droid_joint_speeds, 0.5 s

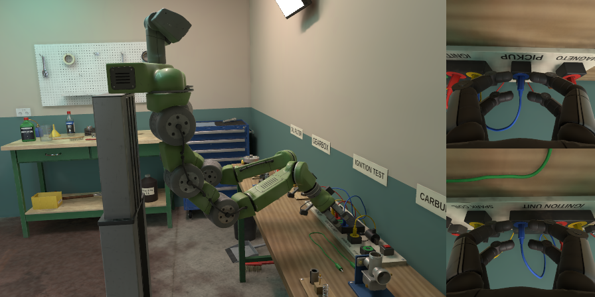R joints -20 9 23 80 11 -87 -46, 661 -50 54, 65 -1 -76, 0 100 -2, 22, tips 18 -19 130, 18 19 130, -18 20 130, -18 -19 130. L joints -7 -8 54 60 17 -78 -61, 665 145 52, 64 0 -77, 0 100 0, 24, tips 18 20 131, 18 -20 130, -18 -19 130, -18 19 130. Torso joints 728. Base. Camera 147 -1241 585, 8 98 -20, 100 -8 -3

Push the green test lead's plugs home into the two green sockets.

[-0.02, -0.08, 0.08, 0.10, 0.05, -0.13, 0.05, 0.83, 0.000, 0.000, 0.000, 0.000, 0.000, 0.000, 0.000, 0.000, 0.000, 0.000, 0.000, 0.000, 0.00, -0.02, 0.02, 0.02, 0.01, -0.01, 0.00, 0.82, 0.000, 0.000, 0.000, 0.000, 0.000, 0.000, 0.000, 0.000, 0.000, 0.000, 0.000, 0.000, 0.000, 0.000, 0.000, 0.000]
